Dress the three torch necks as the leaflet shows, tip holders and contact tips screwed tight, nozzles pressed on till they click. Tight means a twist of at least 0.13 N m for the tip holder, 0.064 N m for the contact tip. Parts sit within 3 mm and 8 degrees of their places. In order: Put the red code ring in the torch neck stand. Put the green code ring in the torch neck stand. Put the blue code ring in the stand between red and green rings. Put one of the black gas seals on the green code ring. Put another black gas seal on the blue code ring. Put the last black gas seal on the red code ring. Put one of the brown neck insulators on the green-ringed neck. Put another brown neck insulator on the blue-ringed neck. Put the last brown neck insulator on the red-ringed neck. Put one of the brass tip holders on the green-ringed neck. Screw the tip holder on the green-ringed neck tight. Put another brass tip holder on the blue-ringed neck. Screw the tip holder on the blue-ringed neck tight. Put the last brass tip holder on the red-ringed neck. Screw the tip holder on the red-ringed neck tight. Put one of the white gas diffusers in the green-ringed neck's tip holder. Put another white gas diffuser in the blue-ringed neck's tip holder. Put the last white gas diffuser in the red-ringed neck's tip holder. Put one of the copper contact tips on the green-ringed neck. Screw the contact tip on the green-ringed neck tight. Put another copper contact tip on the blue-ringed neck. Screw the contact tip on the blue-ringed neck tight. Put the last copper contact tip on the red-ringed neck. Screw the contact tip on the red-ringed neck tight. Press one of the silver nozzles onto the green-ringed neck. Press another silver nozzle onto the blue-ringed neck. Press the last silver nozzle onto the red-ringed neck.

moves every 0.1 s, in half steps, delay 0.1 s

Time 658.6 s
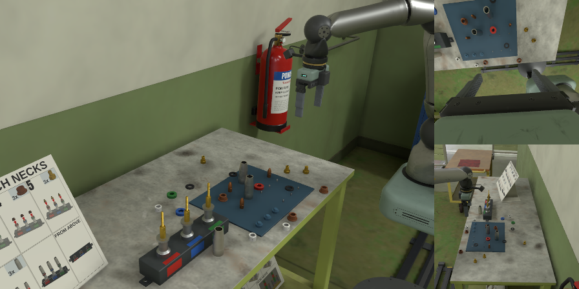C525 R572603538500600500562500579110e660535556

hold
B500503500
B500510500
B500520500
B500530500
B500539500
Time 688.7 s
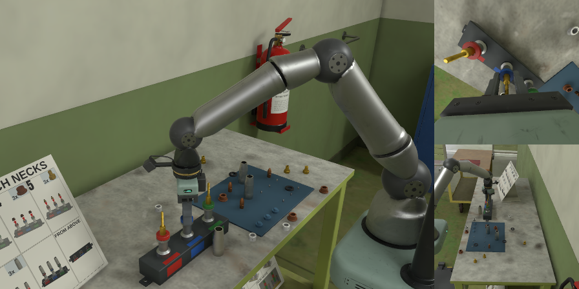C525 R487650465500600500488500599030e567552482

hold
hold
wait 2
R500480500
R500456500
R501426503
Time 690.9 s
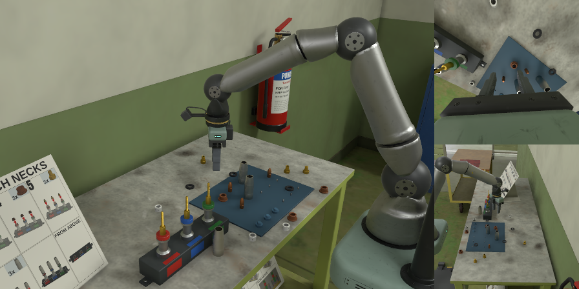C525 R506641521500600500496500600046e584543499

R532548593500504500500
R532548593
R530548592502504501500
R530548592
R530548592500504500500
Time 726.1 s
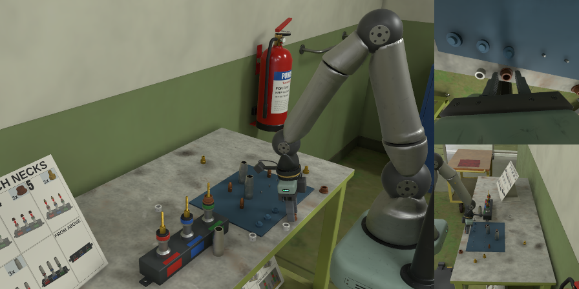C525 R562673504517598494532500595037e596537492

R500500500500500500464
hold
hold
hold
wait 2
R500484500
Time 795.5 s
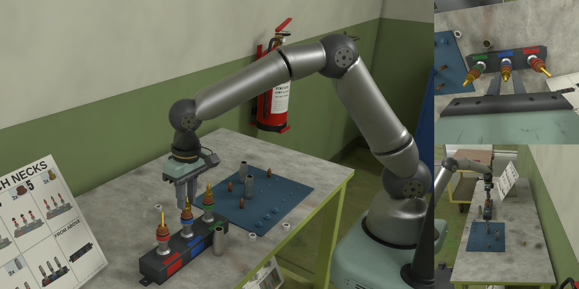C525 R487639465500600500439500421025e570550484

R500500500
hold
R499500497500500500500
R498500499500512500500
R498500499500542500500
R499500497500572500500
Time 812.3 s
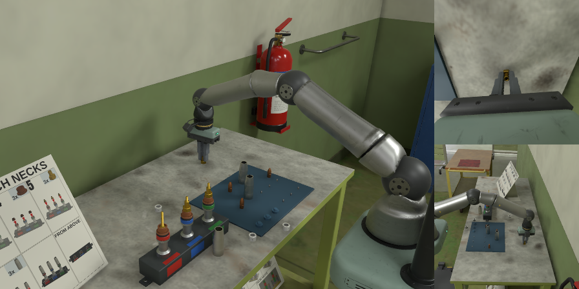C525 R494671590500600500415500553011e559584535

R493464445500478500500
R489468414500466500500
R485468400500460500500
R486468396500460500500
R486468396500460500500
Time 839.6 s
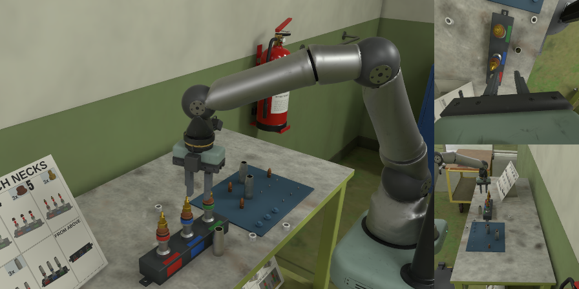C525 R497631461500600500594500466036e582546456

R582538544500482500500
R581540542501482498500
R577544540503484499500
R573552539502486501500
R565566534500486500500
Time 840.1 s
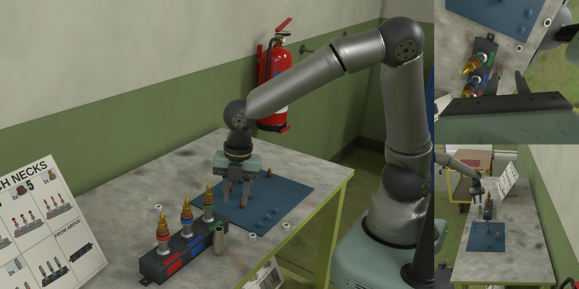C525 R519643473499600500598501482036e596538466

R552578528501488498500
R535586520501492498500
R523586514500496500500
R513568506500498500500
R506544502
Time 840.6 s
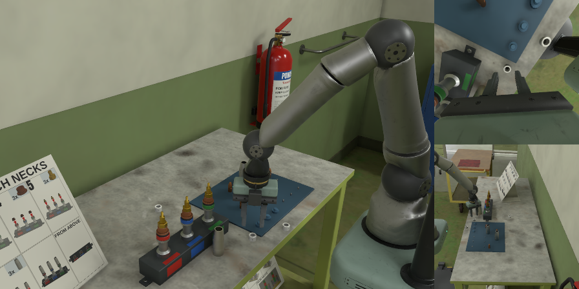C525 R530665479500600500599500490036e592539467

R500520500
hold
R500500500
hold
hold
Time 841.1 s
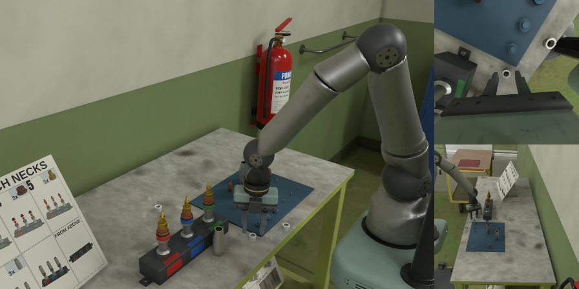C525 R531669479500600500600500490036e587541465

R498508499
R498518499e485510489
R500522500
R501520498
R500514500
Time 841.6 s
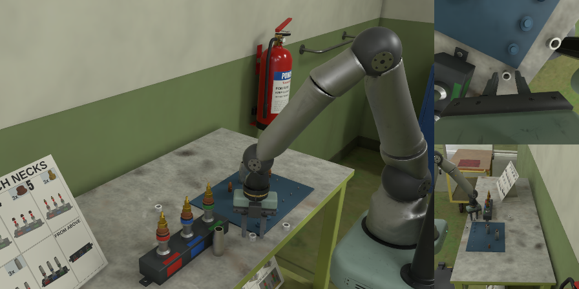C525 R531673479500600500599500490036e585543464

R500506500
hold
R500500500500500500464
hold
hold
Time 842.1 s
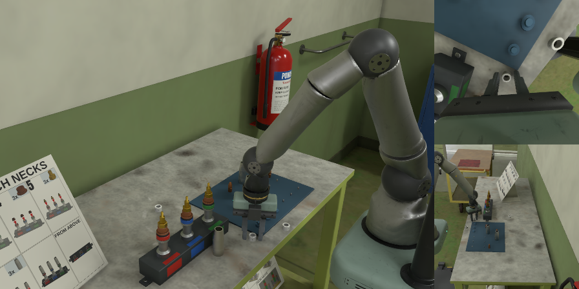C525 R530674479500600500600500490019e583543464

hold
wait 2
R500480500
R500458500
R500428500
R498406499
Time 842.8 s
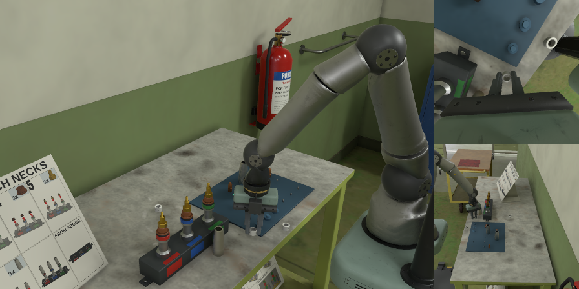C525 R531667479500600500600500490019e587541464

R498394499
R491394501500496500500
R472400503501490498500
R449412506501484498500
R423434508501474498500
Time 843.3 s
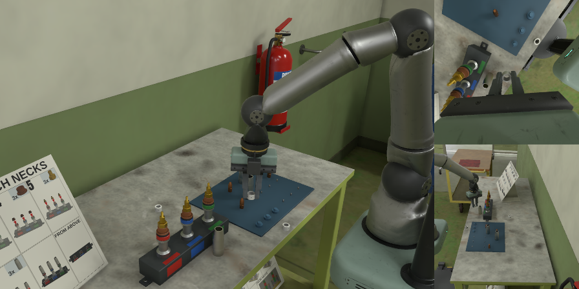C525 R526639479500600500600500495019e604534472

R408454511500468500500
R401470511500468500500
R410480510500470500500
R439500507499480502500
R470516503499490502500
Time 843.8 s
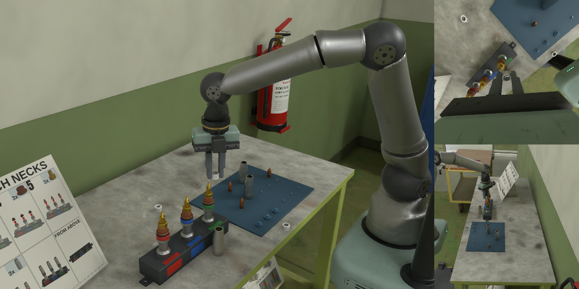C525 R502628482501600500597499523019e588540468

R489514501e486510491
R496506501e494504492
hold
hold
R500512500
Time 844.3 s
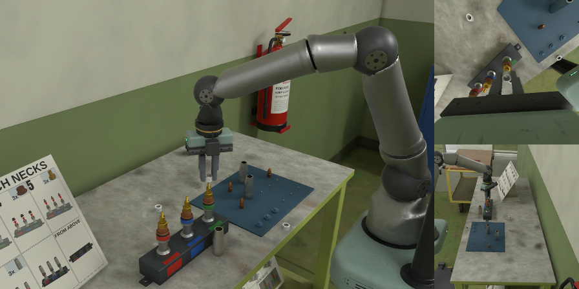C525 R500631483500600500597500525019e584542466

R500524500
R500528500
R500528500
R502528501
R502530501
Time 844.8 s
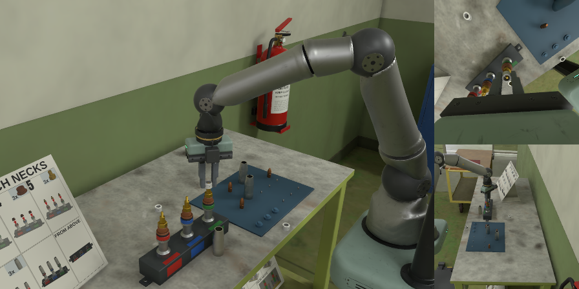C525 R500636483500600500597500525019e582543466

R502532501
R502530501501498498500
R500512500
hold
R498500499500500500516
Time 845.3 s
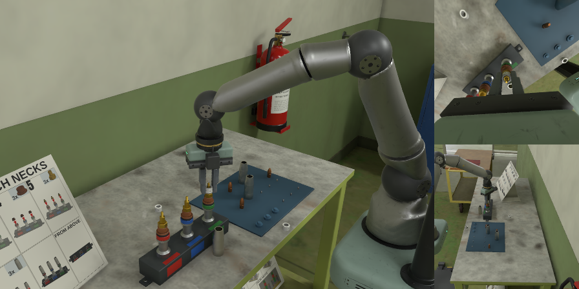C525 R500640483500600500597500526019e581544466

hold
R500498500
hold
hold
hold
R502484501
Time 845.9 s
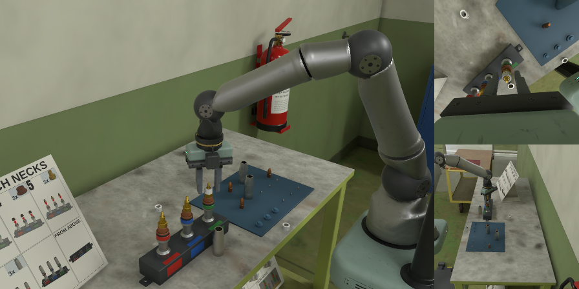C525 R500640482500600500597500526035e581544466

R506466502500498500500
R522450503498490499500
R540446505496480499500
R566470509494468498500
R586504514493458496500
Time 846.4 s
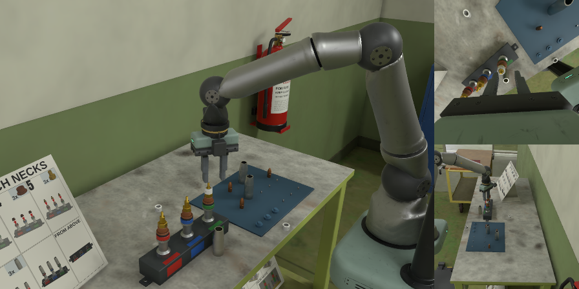C525 R505630483500600498594500534035e588540469

R594524515493456496500
R590534515494456494500
R573536516494456494500
R555538518494456494500
R553546520494458492500
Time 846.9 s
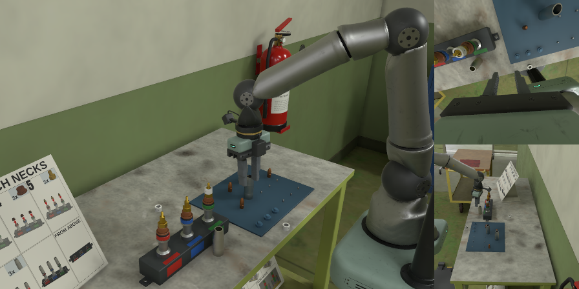C525 R528636487506600493572500569035e603534477

R557554519496460492500
R567566514497466495500
R577576509497472495500
R575584502497480495500
R568586499499488497500
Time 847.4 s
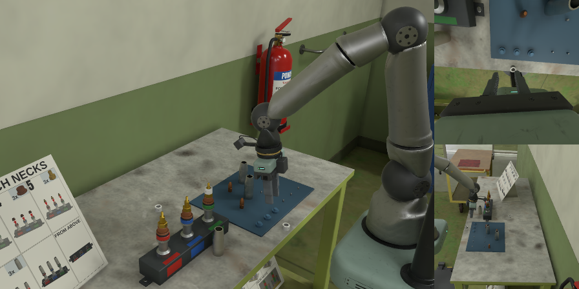C525 R546653491514599493544500590035e603534479

R540568499500494500500e466512487
R515544501
R500520500
hold
hold
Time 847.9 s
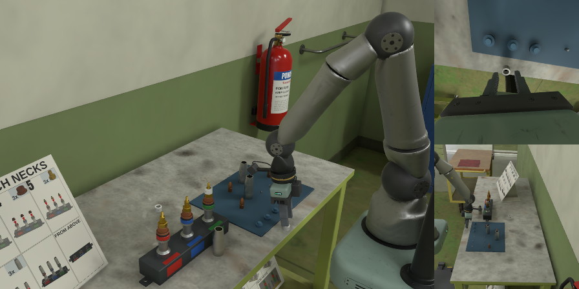C525 R555668491516599493538500592035e595537477

R500500500
hold
R500506500
R500514500
R500520500
R500522500
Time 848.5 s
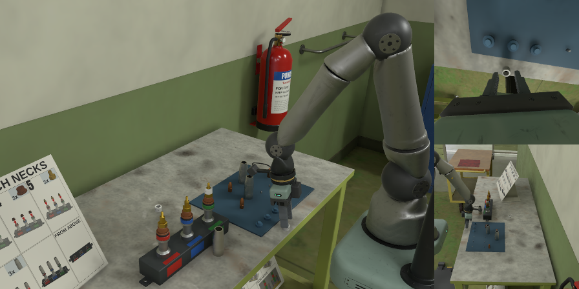C525 R555670491516599493539500592035e594537476

R498518499
R498510499
hold
hold
R501498498500500500465
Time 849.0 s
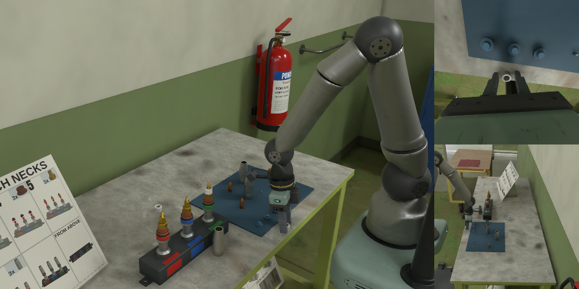C525 R555674491516599493538500592035e589539476

hold
R500500500
hold
hold
hold
R500480500
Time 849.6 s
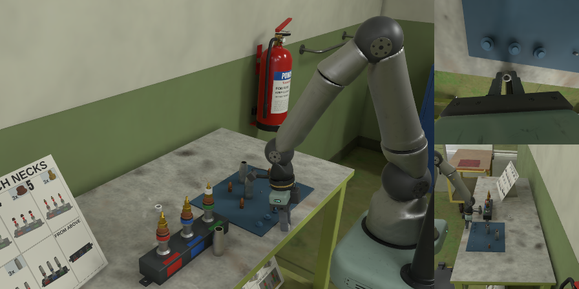C525 R555673491516599493538500592020e590539476

R494458498
R482432492
R463416485
R440420478
R422434470
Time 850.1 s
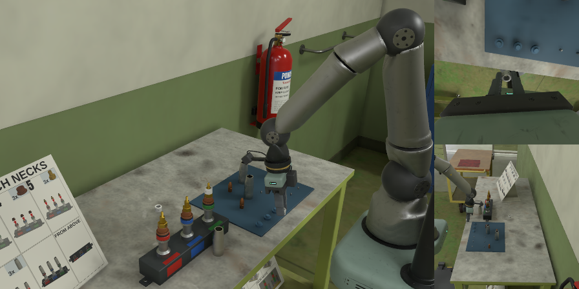C525 R549657489515599493539500592020e601535478

R410448466
R406456465
R403460463
R403460461e445524469
R405460462500502500500
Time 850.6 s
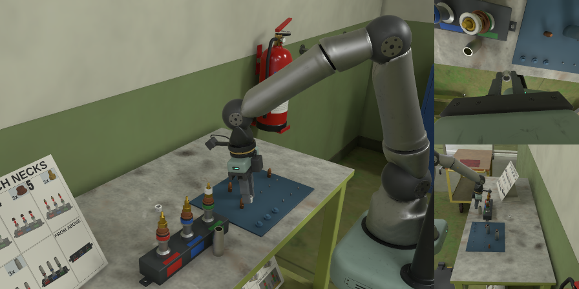C525 R524643479516598493538500592020e593538473

R404458464
R406458467
R406460465
R411462464
R420470469
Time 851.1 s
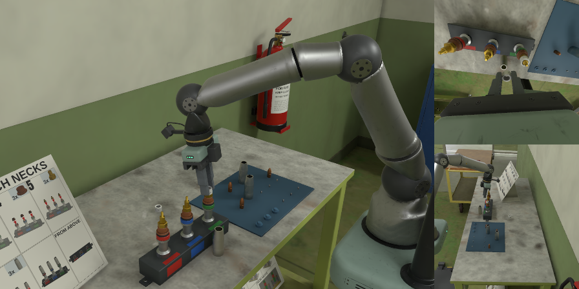C525 R497631469516598494539499592020e576547466

R446492480
R472512491
R491512497
hold
hold
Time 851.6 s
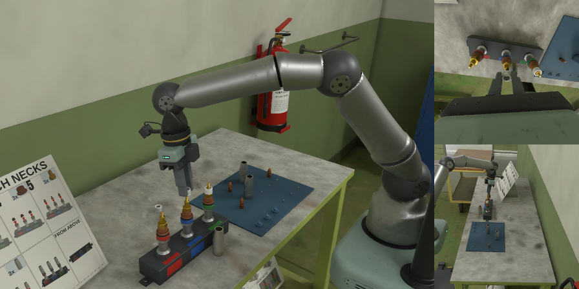C525 R487630465516598493539500592020e566555464

hold
R499512502
R501524503
R500530500
R500528500
R500526500e494506492
